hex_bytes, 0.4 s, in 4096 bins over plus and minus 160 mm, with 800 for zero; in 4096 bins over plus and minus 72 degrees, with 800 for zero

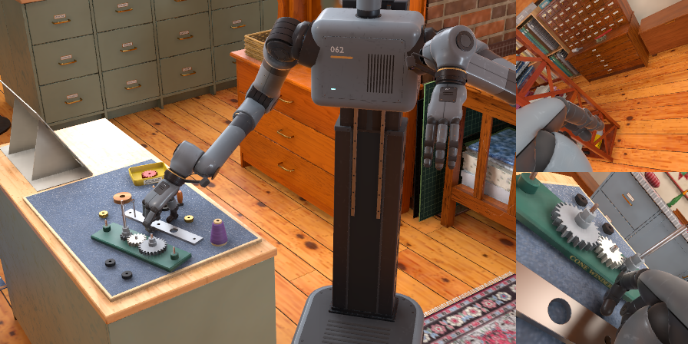R -317 1080 1795, -12 99 8, -74 -4 -68, 30, tips 17 15 108, 27 78 109, 6 44 75, -13 40 67. L 352 656 1371, 1 100 0, 28 0 96, 96, tips 17 13 122, 29 -106 123, 6 -107 125, -18 -107 121. Base. Camera 1094, -1 45 89, 100 3 0

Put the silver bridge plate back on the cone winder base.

800800800800800800C847FF84B8047F77A2801800800800800800800800800800800800800000800800800800800800800800800800800800800800800
